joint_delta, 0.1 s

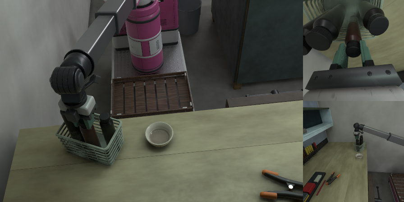R joints 9 108 337 333 0 -108 12, 1075 -188 205, 0 0 -100, 36 93 0, 30. Camera 1716 48 1015, -65 -2 -76, 6 99 -8

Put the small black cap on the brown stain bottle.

R500498499499500503600470
